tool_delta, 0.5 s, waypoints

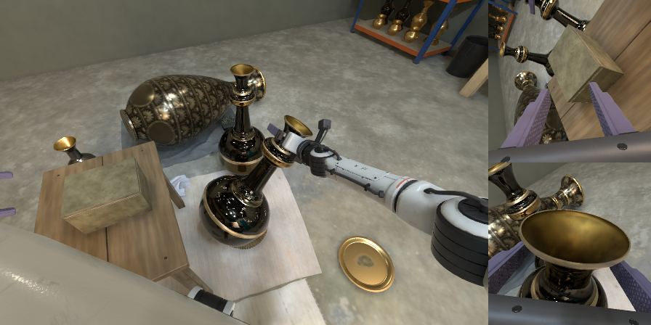R 152 529 569, -16 47 87, 87 48 -10, 128. L -460 359 224, 58 58 57, 0 70 -71, 60. Head 20 50. Camera 992, 0 76 64, 100 0 0

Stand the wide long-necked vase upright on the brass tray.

R500500500500500500441 L500500500
